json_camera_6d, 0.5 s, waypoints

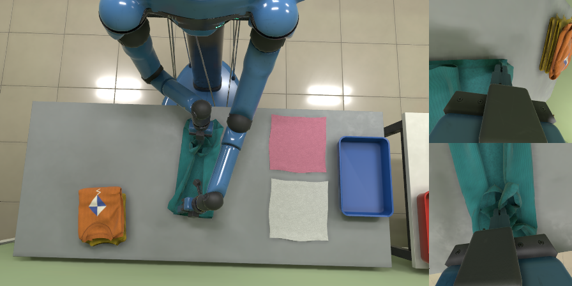R -58 -11 1424, -4 51 86, -99 -12 2, 2. L -141 281 1394, -61 30 73, -79 -28 -55, 3. Base. Camera 1452, 1 -17 -99
{"right": {"position": [-0.058, -0.011, 1.424], "rotation": [-0.111, 0.854, -0.508, -0.993, -0.118, 0.019], "gripper": 0.002}, "left": {"position": [-0.141, 0.281, 1.394], "rotation": [-0.037, 0.912, -0.407, -0.790, -0.277, -0.547], "gripper": 0.003}, "base": [0.000, 0.000, 0.000]}

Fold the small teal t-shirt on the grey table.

{"right": {"position": [-0.058, -0.010, 1.429], "rotation": [-0.113, 0.861, -0.495, -0.993, -0.117, 0.023], "gripper": 0.000}, "left": {"position": [-0.140, 0.282, 1.397], "rotation": [-0.031, 0.916, -0.399, -0.772, -0.276, -0.573], "gripper": 0.006}, "base": [0.000, 0.000, 0.000]}
